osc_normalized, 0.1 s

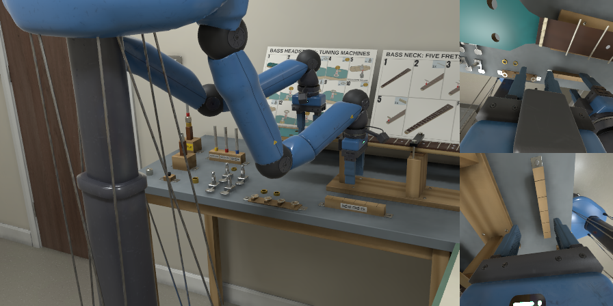R 505 -329 103, 0 0 -100, -98 -18 0, 68. L 543 -149 199, 0 0 -100, 17 -98 0, 40. Base. Camera -902 -1070 734, 71 62 -33, 64 -77 -6

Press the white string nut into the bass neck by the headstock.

[0.000, 0.000, 0.000, 0.000, 0.000, 0.000, -0.45, -0.044, -0.007, -0.020, 0.000, 0.000, 0.000, 0.15, 0.000, 0.000, 0.000]
